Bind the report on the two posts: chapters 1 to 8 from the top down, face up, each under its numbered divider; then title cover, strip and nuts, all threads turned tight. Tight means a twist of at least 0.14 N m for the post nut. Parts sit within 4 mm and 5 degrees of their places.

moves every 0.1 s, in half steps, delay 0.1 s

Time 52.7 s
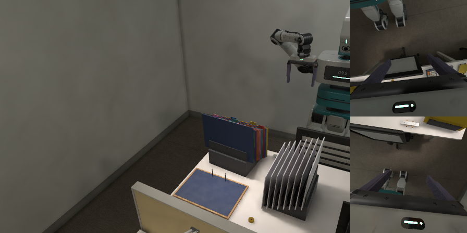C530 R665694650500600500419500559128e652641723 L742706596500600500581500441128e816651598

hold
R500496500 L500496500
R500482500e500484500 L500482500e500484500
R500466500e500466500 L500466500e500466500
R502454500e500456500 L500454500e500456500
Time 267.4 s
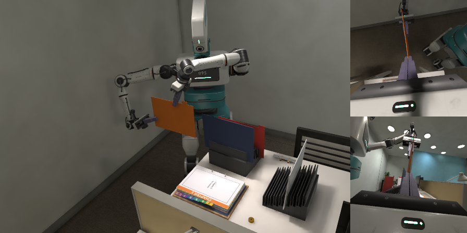C530 R448722640575458448443500418000e389684710 L477692619467591524557500582000e571635627

hold
hold
hold
L500498500
L505488497
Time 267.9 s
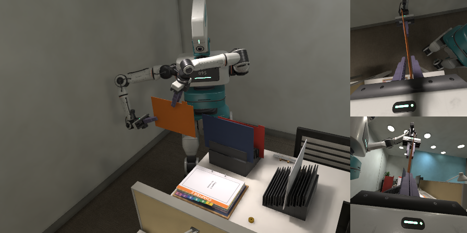C530 R448722640575458448443500418000e389684710 L477692619466591524557500582019e572635627

L516454488
R503500496503500496500 L532424477500496500500
R515510472512500490500 L551434460499484496500
R527522448523498484500 L564462444499474492500
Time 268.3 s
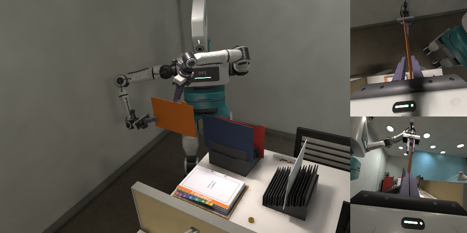C530 R449722639574458447443503418000e389684710 L482681616466591522555500584019e573632628

R531526436528498480500 L568486434501468492500
R533526437528500480500 L568498432501464492500
R533526437529500483500 L568508434500464490500e536490506
R533526437530500481500 L568516432498466489500e532492505
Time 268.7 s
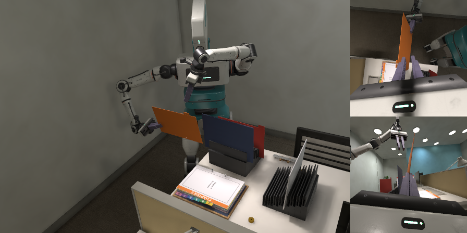C530 R456728625568460439446528421000e391693706 L497678601467593514532497595019e582629629

R533528437528500480500 L566526430498466489500e531502499
R533530437528500480500 L567536428499464492500e529508495
R533530437530500481500 L564546430499466492500
R533530437529500483500e515528468 L564552432497466491500
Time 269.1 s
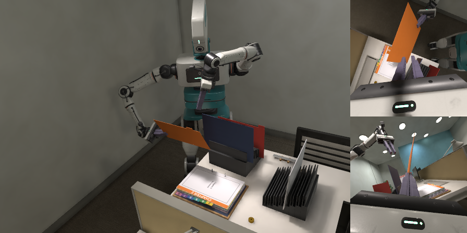C530 R463734611563464431452552429000e394701700 L512684586471596505505496600019e589629629

R532530438527500482500e518528464 L564558434497466491500
R534530439528500480500 L563562435499468492500
R534530439528500480500 L563564437500468490500
R532528438528500480500 L561564437497468491500
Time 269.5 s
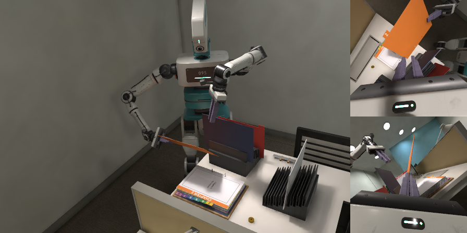C530 R471741597558471424461572443000e398708693 L526697571477597498480497598019e594633626

R532526438530500481500 L561566439497468491500
R532526438530500481500 L556562444499470492500
R534524441528500480500 L534538467499480496500
R532522442528502480500 L510512489
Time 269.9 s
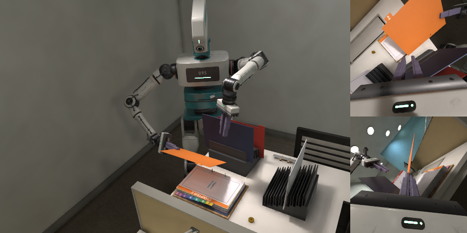C530 R478747583555480419474588461000e403714686 L539711559484598494458499591019e596640623

R532520444528502480500
R532520442528500480500
R534522443528500480500
R534526443527502482500e531512459 L500500500
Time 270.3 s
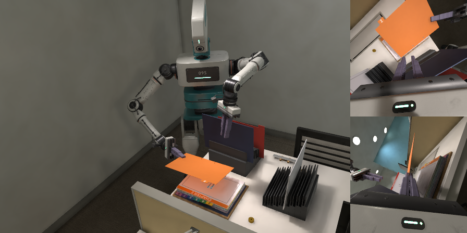C530 R485752570552490415488597481000e409719679 L539711558484598492457500590019e596640623

R535542447525502482500
R534554453523500484500
R521544473513500492500
R507526493
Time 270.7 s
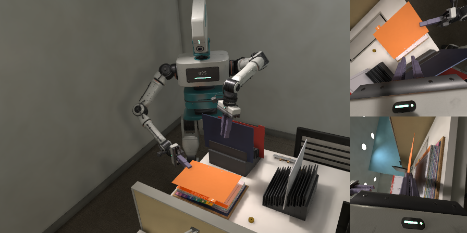C530 R493761559551499414500600499000e418722669 L539711558484598492457500590019e596640623

R500514502
R498506500
R500502500
hold
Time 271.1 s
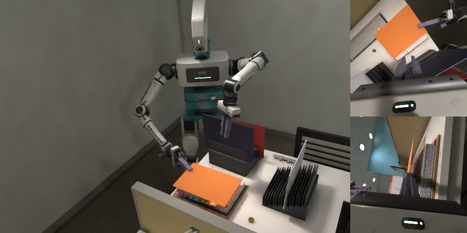C530 R493764559551500414500600500000e420724668 L539711558484598492457500590019e596640623

hold
hold
R510502512 L534476491499494508492
R518506523 L568452483497490518500
R520506526 L584446482496488522500e581488528
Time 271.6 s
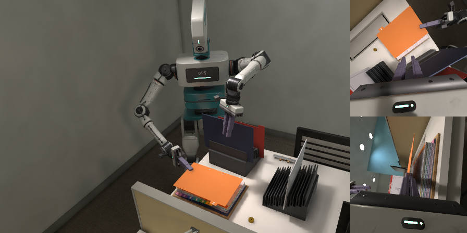C530 R494765561551500414500600500000e420724668 L544708557480598491454499589019e599640624

R517506521 L584454482497486520500
R510508514 L584460482497486518500
R505508507 L590468482495486517500
R504508503 L596482483495486515500
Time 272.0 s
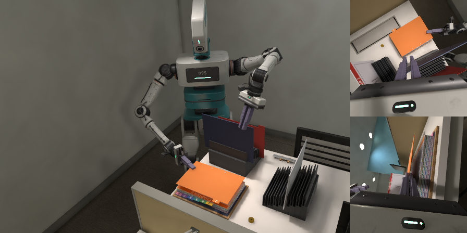C530 R497766565551500414500600500000e421727671 L563698553467593485446494584011e616639630

R502508500 L596492485496486513500
R500510500 L595502487494486511500
R500512500 L597510490492484511500
R500506500499500506500 L598514494492484509500e555520537
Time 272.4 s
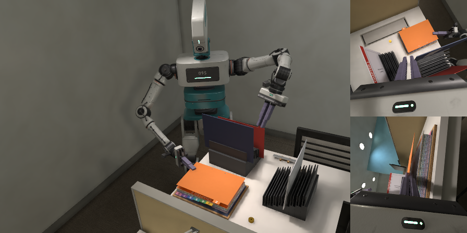C530 R498768565551500414500600500000e422727671 L584697550459588477438492578011e631644636

R500500500498500514500 L600516496493486507500e547518536
R500498502498500510500 L597518500493486505500e548530538
L599522502493484505500e550540541
L599524504493484503500
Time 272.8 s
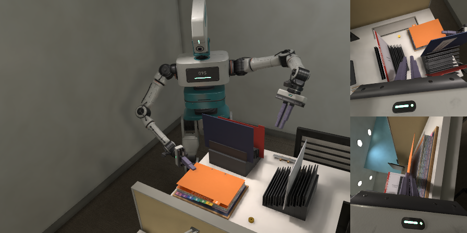C530 R498768565551502414494600498000e422727671 L606700549457584467430492571011e642649645

L598522506493484503500
L596524508491484503500
L594532506491484503500
R500502500 L584544496493484503500
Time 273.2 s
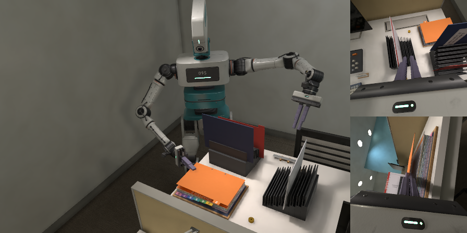C530 R498768565551501414494600498001e422727671 L627706551460581457422494562011e651657654

L567550487494486501500
L536536488496492499500
L511516494
L499504496
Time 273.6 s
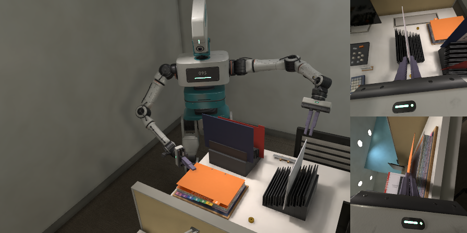C530 R498769565551501414494600498001e422727671 L639714549462579451417495556011e654662656

L496502497500500500500
L498500500
hold
hold
hold
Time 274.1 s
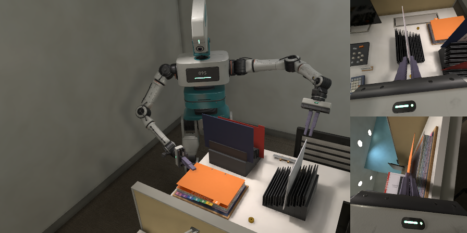C530 R498769565551501414494600498001e422727671 L639715549462579451417495556011e654662656

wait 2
L498504498
R500500500 L492522488
R500500500502500502510 L485540481
R500502500502500502509 L483542479
L487532482
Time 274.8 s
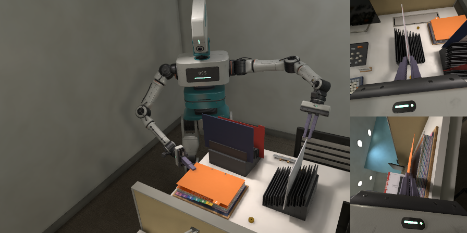C530 R498769565551502414494600499000e422727672 L637719547462579451417495556011e653663654

L490520488
L495512493500500500489
L497506495
L498504498
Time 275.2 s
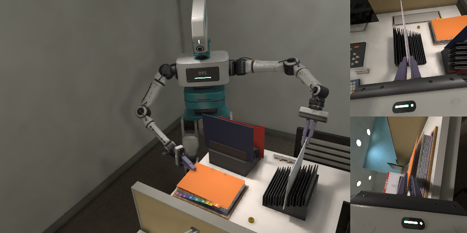C530 R498769565551503414493600499009e422727672 L635724544462579451417495556011e651665651

R496500499
R492500499
R486500502
R475498506
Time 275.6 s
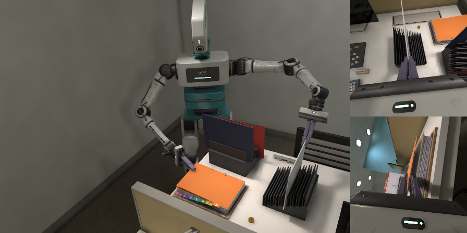C530 R497769565551503414493600499009e421727672 L635725543462579451417495556003e651665650

R454496519
R438496530e456472521
R455498525 Le498494500
hold
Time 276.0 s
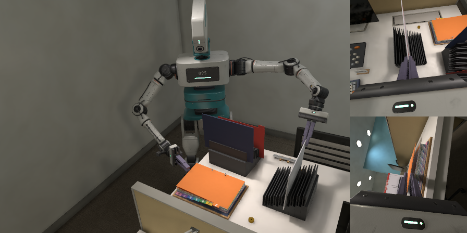C530 R488768569551503414493600499009e415723675 L635725543463579451417495556003e651665651

hold
hold
R471486503487498504511 L502454498
R444470509474494508500 L502406498
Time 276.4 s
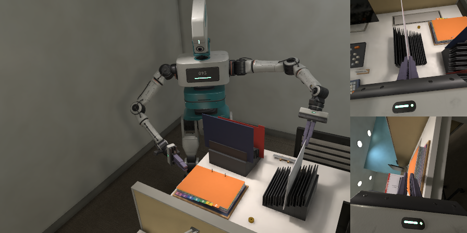C530 R486768570551503414493600499009e413722676 L635725543463579451417495556003e651664651

R444466509468492507500 L503382496495500503500
R457468503466492507500 L504390499491498505500
R463466502466492509500 L508396501487498508500
R461464506468492511500 L502396502484500510500e507476517
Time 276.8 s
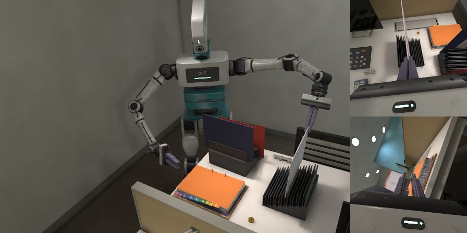C530 R475762571555487418488597477020e411719675 L636703543462578450417495556003e650658651

R456456509468492511500 L472408499489504506500
R453448513468494511500 L439422492491506503500
R451444516468496511500 L419436487494508501500
R448436520467496513500 L413440490494510501500
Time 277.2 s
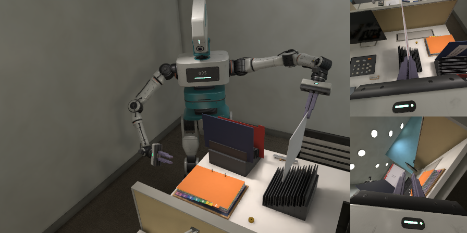C530 R465752573562473426483587453020e410717674 L630684543458573445418496558003e649652652

R447430524467496515500 L410446493494512501500
R447426528467496515500 L407450499494514501500
R448428530467494513500e477466504 L404454504496516501500e478472486
R450430530467494513500 L403456510496518499500
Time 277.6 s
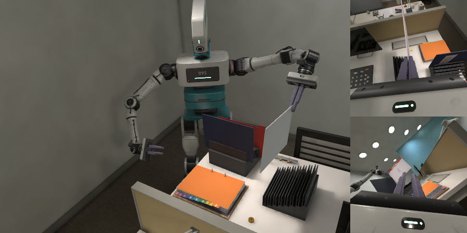C530 R454737578567462436476570433020e405711676 L610672541454571447424499565003e644647649

R454430533467494513500 L404460517498520500500
R457430538467492513500 L403464520498522500500
R459434540469492513500 L403466524498524500500
R465436541469492513500 L404466529500524498500
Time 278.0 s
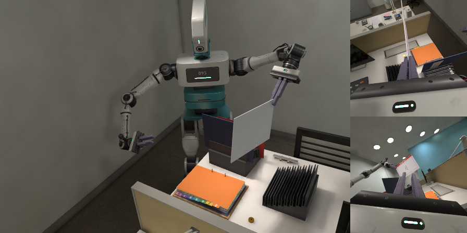C530 R443722586575456450473549417020e401704678 L589663545447571454434500576003e638641645

R468440543467490513500 L404468531500524498500
R470442546467488513500 L403470533500526500500e460474483
R474442546469488513500 L405474537500526500500e462476484
R480440545469488513500 L406476541500526498500
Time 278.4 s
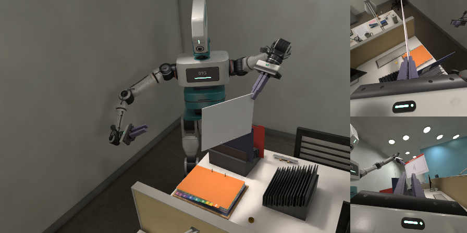C530 R436708595582454467476525406020e398699679 L567657552441573466450501587003e630636640

R497436542469490513500 L407482547500528498500
R513438535474490510500 L409488550500528498500
R517458519485494506500 L410492554500528498500
R512482504 L411496558500530500500
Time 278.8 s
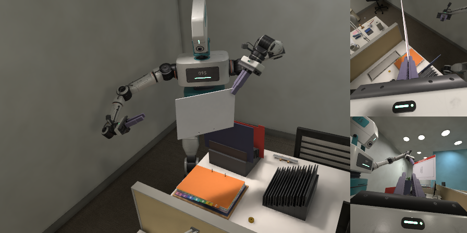C530 R435695604589457483482502402020e395693681 L546653562438575479470501595003e621632637

R504496499 L413502561500530500500e467490489
L419506564500530498500
L420508568500530498500
L423512570500528498500
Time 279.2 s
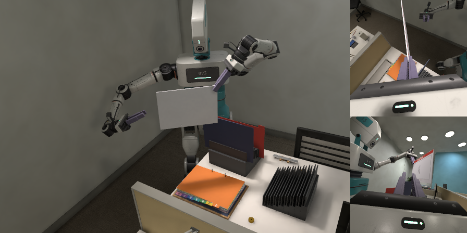C530 R436693605589458485483500401020e395692682 L527653575437577494492501600003e613630634

L430516567500528498500
L439516561500528500500
L461512542500518500500
L483504519
